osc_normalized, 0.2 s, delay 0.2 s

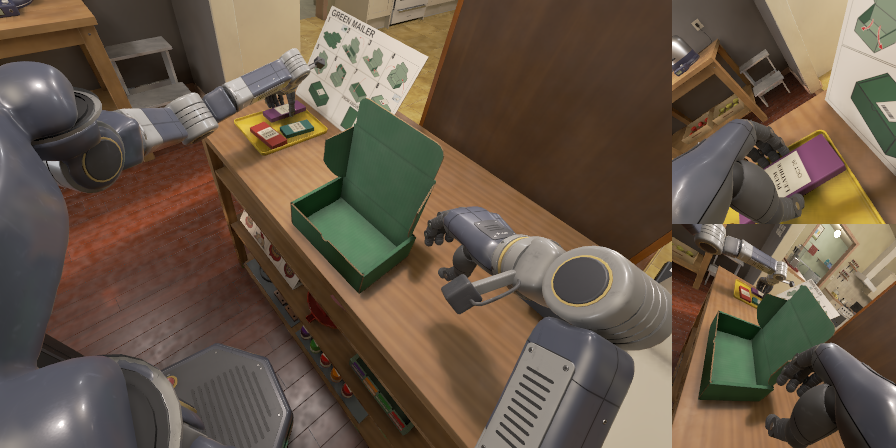R 503 -154 1088, 7 23 -97, 31 92 24, 36, tips 15 21 124, 21 73 126, 4 72 125, -13 73 122, -28 75 109. L 591 606 890, 13 7 -99, 13 -99 -5, 48, tips 15 -18 124, 21 -81 125, 4 -79 125, -13 -79 122, -27 -78 109. Base. Camera 204 -292 1485, 37 51 -77, 86 -51 7

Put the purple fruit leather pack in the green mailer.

[-0.002, 0.000, 0.001, 0.000, 0.000, 0.000, 0.25, 0.000, 0.000, 0.000, 0.000, 0.000, 0.000, 0.000, 0.000, 0.000, 0.000, 0.000, 0.000, 0.000, 0.000, 0.000, -0.006, -0.003, 0.034, 0.000, 0.000, 0.000, 0.32, 0.000, 0.000, 0.000, 0.000, 0.000, 0.000, 0.000, 0.000, 0.000, 0.000, 0.000, 0.000, 0.000, 0.000, 0.000, 0.000, 0.000, 0.000]
